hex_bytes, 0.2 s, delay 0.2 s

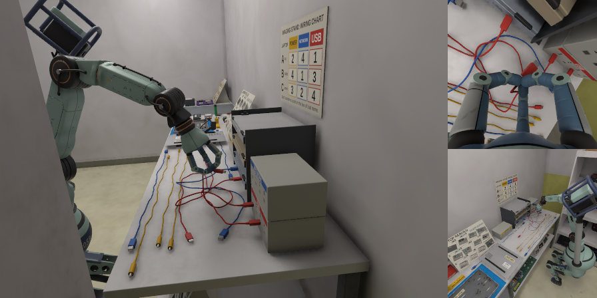R -54 325 797, 45 89 -2, 15 -10 -98, 1, tips 0 -9 133, 6 3 131, -7 6 134. Base. Camera 448, -2 31 95, 100 6 0

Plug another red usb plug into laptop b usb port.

8A771B7FE84D8956C0FFF800800800800800800800800800800800800
